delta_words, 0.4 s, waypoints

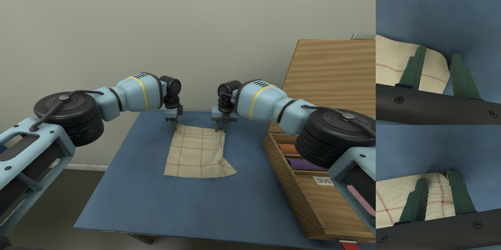R 164 434 450, 0 100 0, 100 0 -8, 30. L -63 422 463, 5 100 -1, 8 1 100, 34. Base. Head 5 42. Camera 448, 0 67 74, 100 0 0

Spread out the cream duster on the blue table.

R right 9 down 3 near 1 open 6 L right 1 down 4 away 11 tipaway 0 open 6 B500500500 E500500
